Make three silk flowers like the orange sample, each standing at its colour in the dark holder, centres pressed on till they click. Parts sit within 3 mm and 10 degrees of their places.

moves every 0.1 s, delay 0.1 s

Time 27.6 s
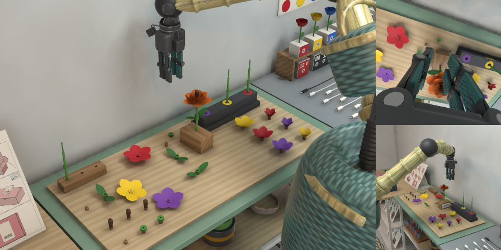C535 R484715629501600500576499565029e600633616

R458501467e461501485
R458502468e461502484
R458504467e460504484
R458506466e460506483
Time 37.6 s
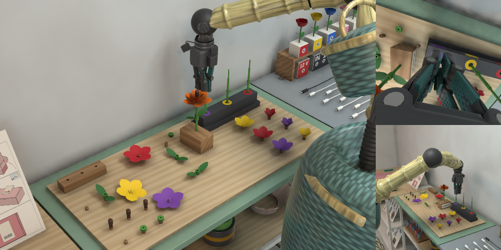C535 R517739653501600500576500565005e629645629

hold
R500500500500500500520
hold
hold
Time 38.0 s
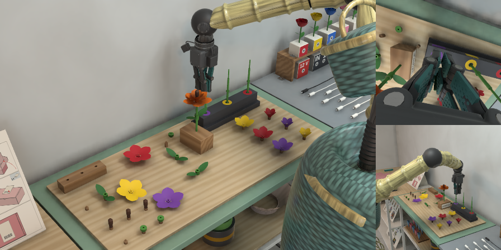C535 R518739653501600500576500565027e629645629

hold
R500498499
R500490499
R500480499
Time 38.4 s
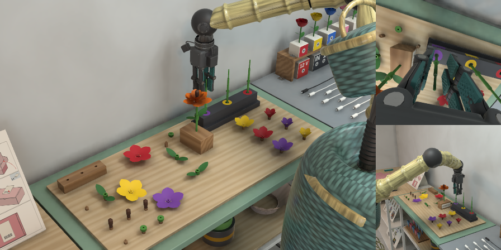C535 R518738653501600500576500565026e630644628

R500470499e504491495
R499465498e504490494
R497468494e502489493
R494476488500499500511e498490493
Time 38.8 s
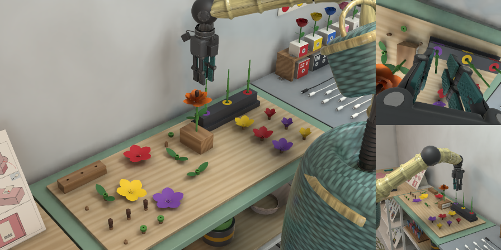C535 R517724652500600500576500565026e631640626

R490484479e494490493
R487490470500498499500e491490493
R483492461500497500500e487489492
R480491456500496500500e484488490
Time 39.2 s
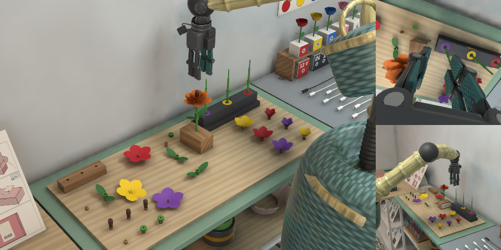C535 R512718640501600500574500567037e628635622

R479493453500496500500e481488489
R478498452499497500500e479489489
R479506453499497500500e477492491
R480515456499496500500e476496493
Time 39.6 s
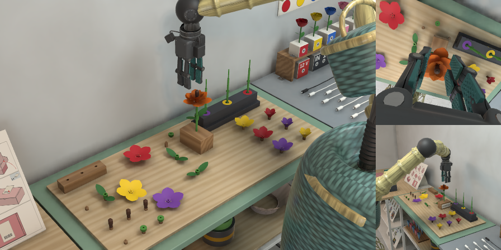C535 R504717622501600500571499571037e619630618

R483526461499496500500e476501496
R486533468500497500500e477505499
R490538478500497501500e480509503
R494540487e483511505
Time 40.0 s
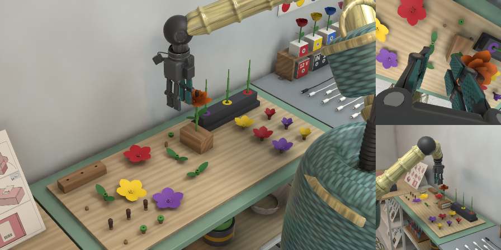C535 R497729606501600500567499574037e608631616

R498537495e487512506
R500532499e490512506
R500529500e491512506
R500530500e490511505
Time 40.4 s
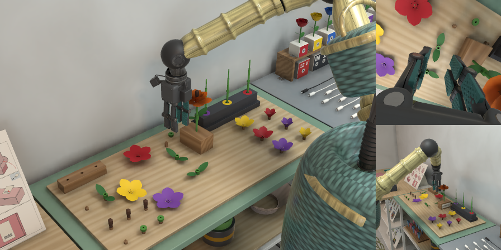C535 R496745604501600500566500575037e603636619

R500530500e490511505
R500530500e490512505
R500530499e489512505
R500529499e489512504
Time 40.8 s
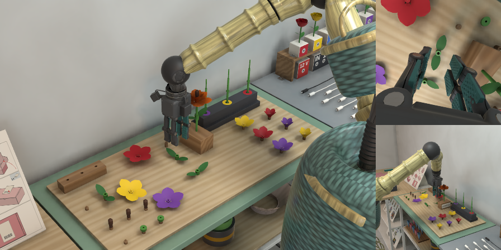C535 R496758604501600500566500575037e598642621

R500524500
R500518500
R500508500
R500502500
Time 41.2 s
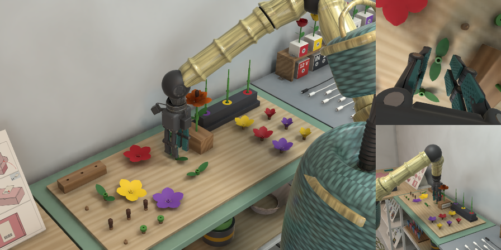C535 R496767604501600500566500575037e595644622

hold
hold
hold
R500506499
R501511499
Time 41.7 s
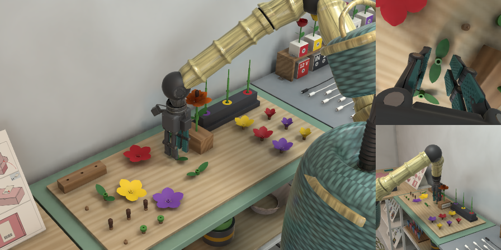C535 R496769604500600500566500575037e595645622

R500513500
R500510500
R500505499
R500501499
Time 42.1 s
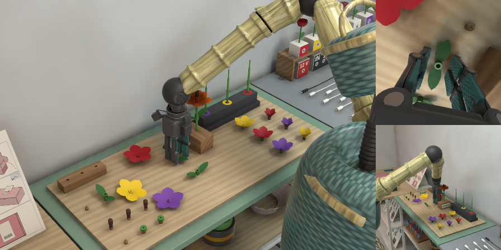C535 R496773604500600500566500575037e593646622

hold
R500500500500500500492
Re501503503
hold
hold
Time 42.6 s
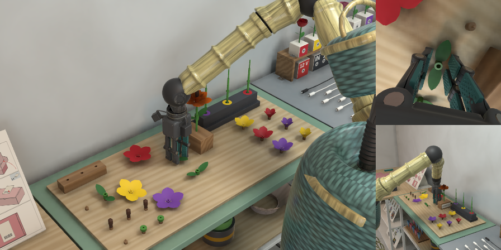C535 R496773604500600500566500575029e593647623

hold
R500499500500500500486
hold
hold
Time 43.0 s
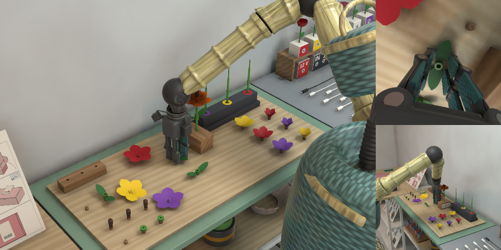C535 R496773604500600500566500575021e593647623

hold
R500500499500500500493
R500500499500500500504
hold
hold
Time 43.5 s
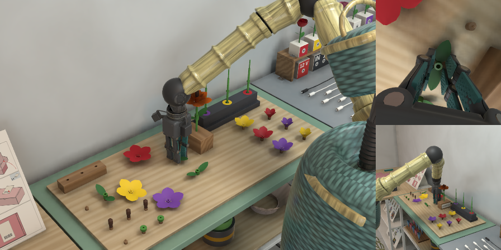C535 R496773604500600500566500575021e593647623

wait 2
R500490500
R500480500
R500473500
R500471499e511490497
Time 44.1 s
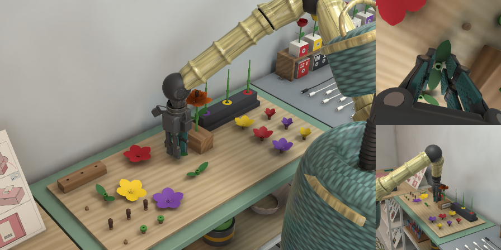C535 R496764604500600500566500575021e596643621

R500470500e512491498
R500470500e511490496
R500469499e510489495
R500469499e510489495
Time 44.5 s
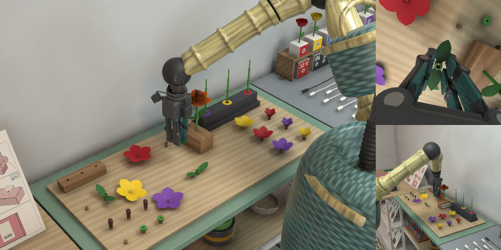C535 R496752604500600500566500575021e601639620

R502465502e513488495
R504459505e517487495
R507455508500501499500e520486495
R508455511e521487495
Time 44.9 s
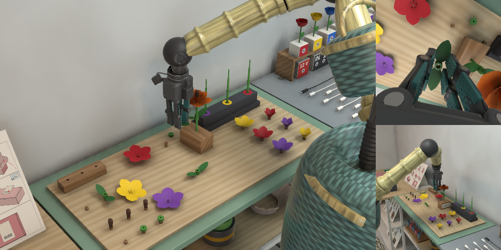C535 R498733607501600500567500574021e609633618

R509460513500501500500e521490497
R512468515500501500500e521493498
R517474521500502500500e524496501
R522479527e527500504
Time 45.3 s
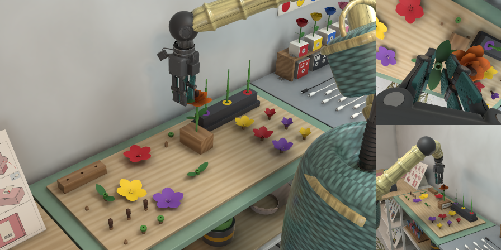C535 R503720613500600500568500573021e619630617

R527484534500502499500e531503506
R530490538500502499500e532507507
R532496540e533509508
R532500541500502500500e531511509
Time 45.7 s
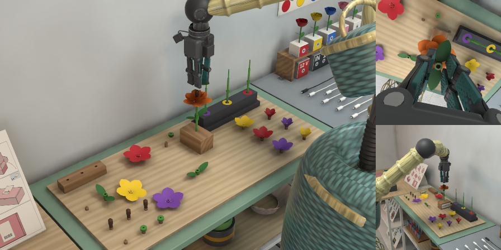C535 R516715629500600499570500572021e633632620

R532502541e530512508
R532503541501502499500e528512507
R532502540501502499500e527513507
R532501540e527513506
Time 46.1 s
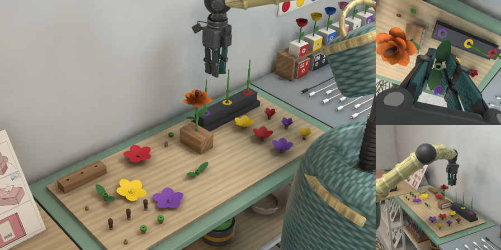C535 R532716649500600499572500570021e646638624

R532502541500501500500e525513505
R533502541500502500500e524513504
R532502541501502500500e522513504
R532502540501502499500e520512503
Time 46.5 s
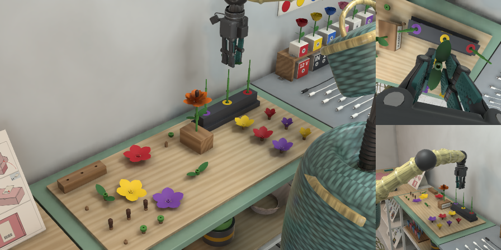C535 R544717665500600499573501568021e657644626

R531502538501502499500e517512503
R527502535e514511503
R523504529501501500500e510509503
R517507521e507508503
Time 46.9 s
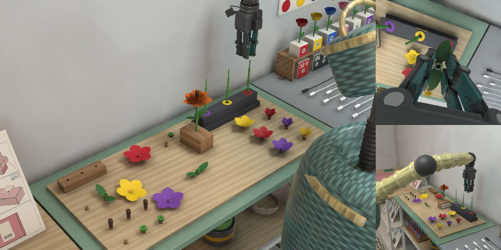C535 R557719681500600499575501566021e664649628

R509511512500501499500e504507503
R503512505
R500508501
R500502499
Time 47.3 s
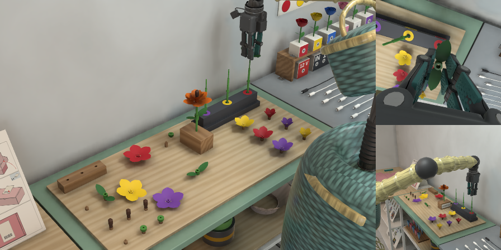C535 R559723684501600499575500566021e665652629

hold
hold
R499503500
R498507500
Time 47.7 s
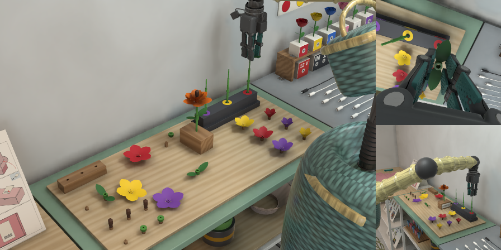C535 R560724684501600499575500566021e665652629

R498508499
R499509499
R500514499
R500518500
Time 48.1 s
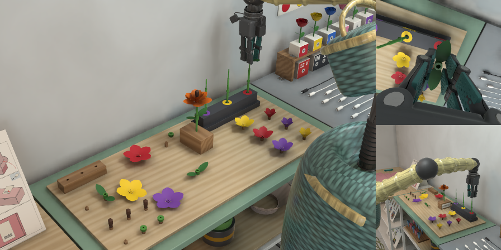C535 R559729684501600499575500566021e664653630

R500517500
R500514499e502508503
R500514499
R500517499
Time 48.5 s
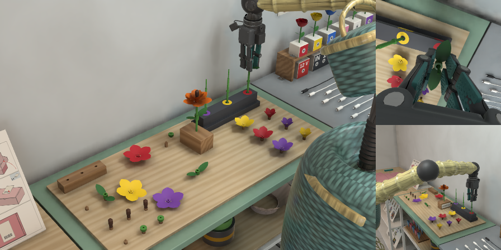C535 R559736684501600499575500566021e664656631

R500521499
R500523499
R500518500
R500512500
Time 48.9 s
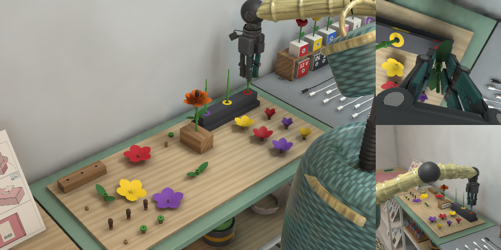C535 R559746684501600499575500566021e663658632

R500506499
hold
hold
hold
R500500500500500500518
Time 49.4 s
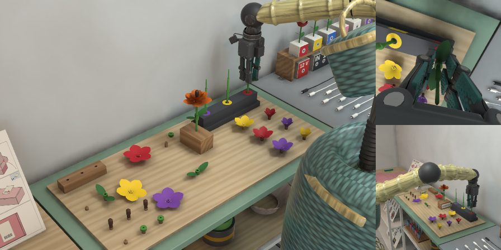C535 R559747684501600499575500566021e663658632

hold
hold
R499499499
R499493499e502501500
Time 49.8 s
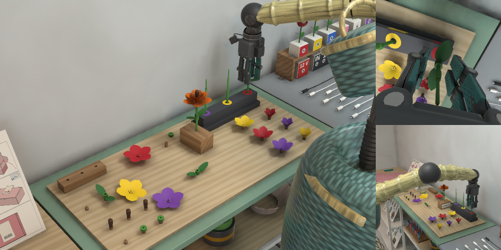C535 R560747684501600499575500566039e663658632

R499484499e504498498
R500473499e504493496
R500463499e503489494
R499461498
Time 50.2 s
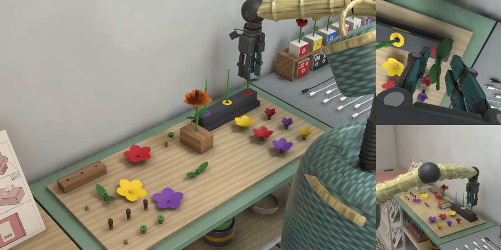C535 R560736684500600499575500566039e665656631

R498464497
R496473492500502500500
R492483484500506500500
R488491474500509499500e497490495
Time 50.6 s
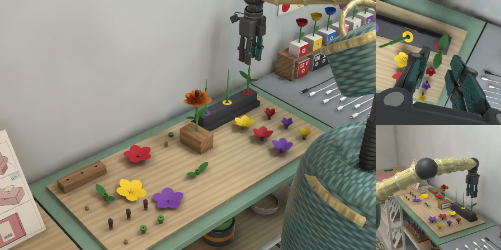C535 R558724681500600499578501563039e664650628

R483494465500512499500e495489495
R480496458500515500500e493485493
R478497453500517500500e490482492
R476497451500517500500e487481491
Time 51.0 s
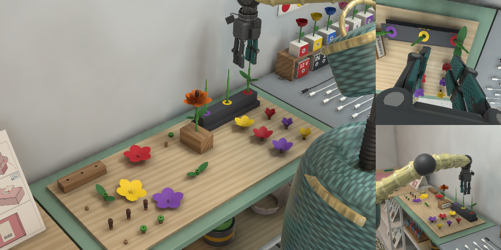C535 R551723666501600500588500547039e661644625

R476497451499517500500e485480490
R476497451499517500500e483479489
R477496451499517500500e481478488
R477496452499517500500e480478487
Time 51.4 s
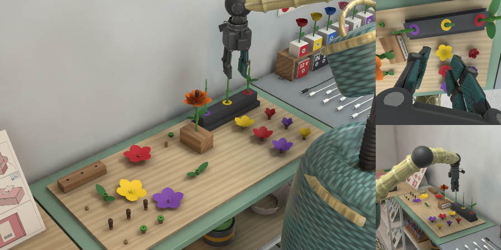C535 R541721645501600500597499523039e654634620

R476496452500517501500e478477486
R476497451500517501500e476477484
R477497451499517500500e474477483
R477499452499517500500e473478482
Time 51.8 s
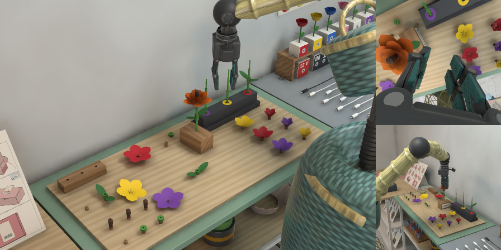C535 R530720622501600500600499494039e643624613

R477502453499516501500e471479481
R479508457499515501500e471482482
R481514463499515500500e471486485
R485523471499514500500e471491489
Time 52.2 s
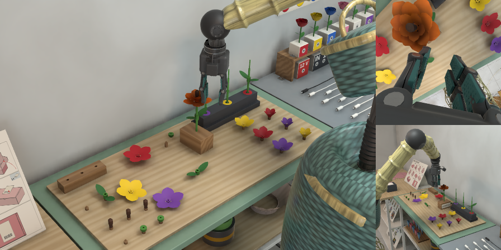C535 R521723603501600500596499470039e630615605

R488532478500513501500e471496493
R490539481500514501500e469498494
R491545481500516501500e463499492
R490548481500516500500e458501491
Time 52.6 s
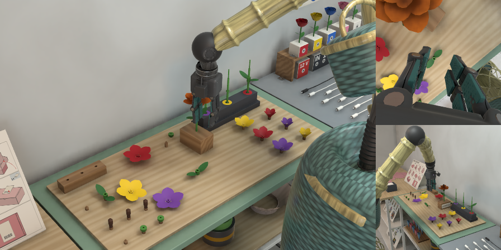C535 R516740594501600500587499450039e615614601

R490548481500516500500e454502489
R491546482499515501500e456504488
R493543484500513501500e459506489
R495535490500509501500
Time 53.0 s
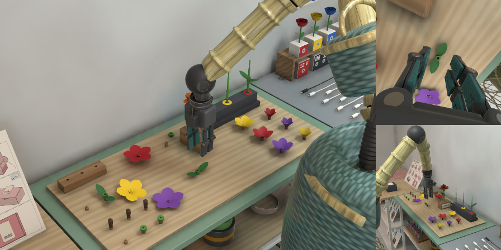C535 R513760586501600500573499432039e595616596

R497525495500504501500
R499515498
hold
R500500500
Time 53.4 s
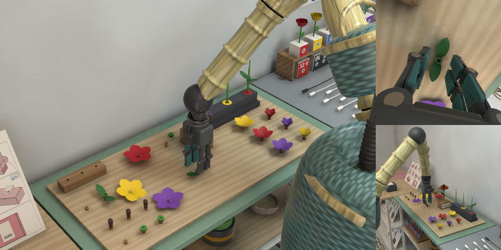C535 R512767585501600500571499429039e588617595

hold
hold
hold
R500506499
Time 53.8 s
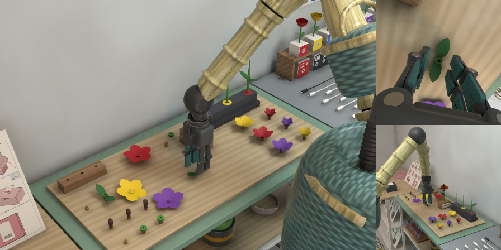C535 R512767585500600500571500429039e589617595

R501512499
R500513499
R500510500e493505503
R501505500
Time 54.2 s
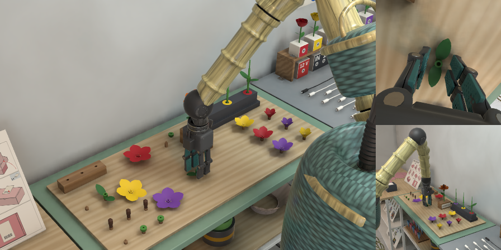C535 R512772585501600500571499429039e585619595

hold
hold
R499500500500501500490
R499500500
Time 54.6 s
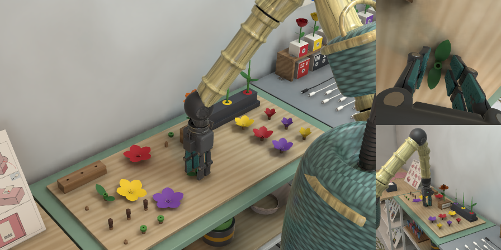C535 R512773585501600500570499429032e585619595

hold
hold
R500499500500500500486
R500500500
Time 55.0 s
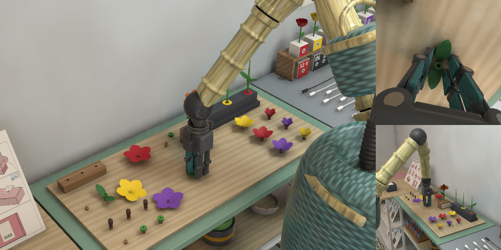C535 R512773585501600500570499429020e585619595

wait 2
R500499499500500500493
R500499499500500500504
R500500500
hold
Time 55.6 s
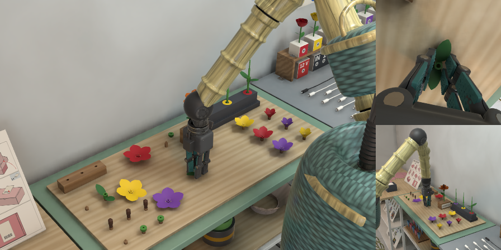C535 R512773585501600500570499429021e585619595

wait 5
R501500500
hold
hold
hold
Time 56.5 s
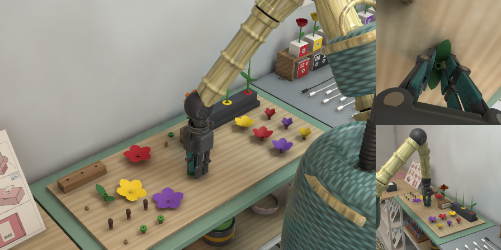C535 R512773585501600500570499429021e585619595

R500490500500499500500
R500479502500498500500
R503468506500493500500e530493507
R504462511500488500500e539495514
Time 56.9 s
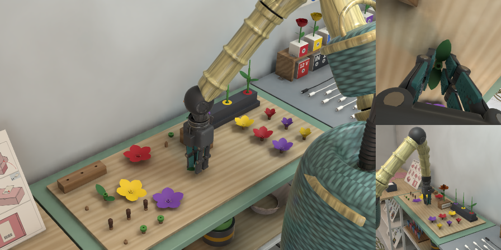C535 R513762587500600500575500434021e592617596

R505457515500485500500e543497515
R506456517500483499500e543499515
R506455517500482499500e541501513
R505455518500482499500e539502512
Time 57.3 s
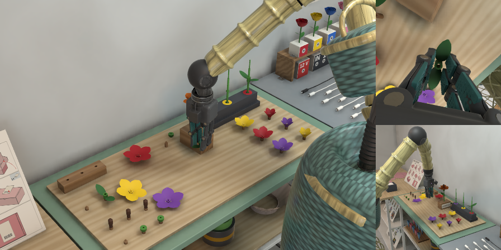C535 R515745593500600500588500453021e611616602

R506456518500482499500e535502510
R505457517500483500500e532503509
R506462519500483500500e529505509
R507468523500484499500e525507510
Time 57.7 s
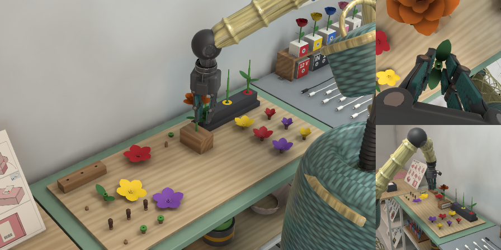C535 R518727601500600500597500477021e626617606

R510477529500484499500e523511513
R511484536500484500500e523514515
R513491541500483500500e522518517
R515496544500483499500e520520518
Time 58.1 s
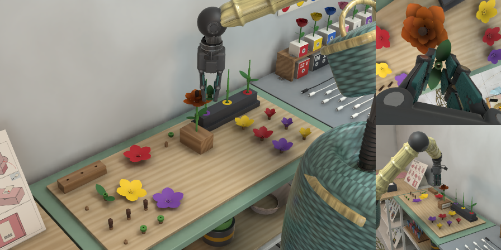C535 R523719616500600499600500502021e637624613

R515499545501483499500e519521517
R514500545501482500500e517521516
R515500545501482500500e516520514
R515499545501482500500e515519513
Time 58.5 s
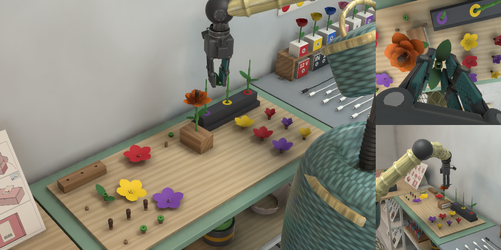C535 R529719636501600499596500529021e645633620

R515499545501482500500e513519512
R514499545501482500500e511518511
R514500543501483500500e508517510
R513500539500485500500e506515509
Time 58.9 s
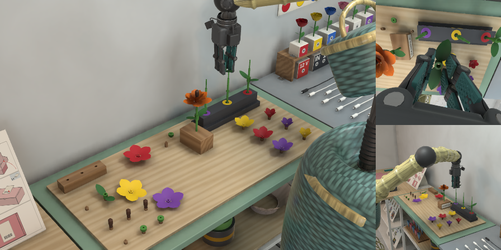C535 R536719656501600499585500553021e650641625

R510502533501487499500e504512508
R507506525501490500500
R504511514501494500500
R502513506
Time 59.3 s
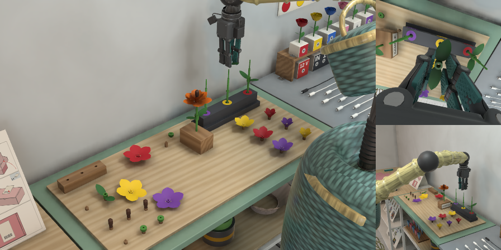C535 R540721667501600499576500565021e652646628

R500508501
R499502499500500500500
hold
hold
hold
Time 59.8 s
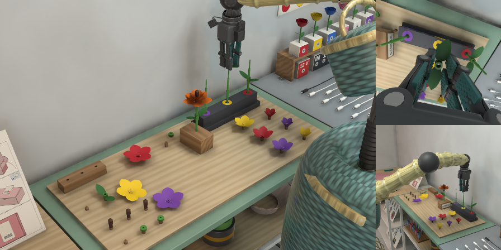C535 R540723667501600499575500566021e652647629

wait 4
R499503498
R499506498
R499508498
R500509499
R500514499
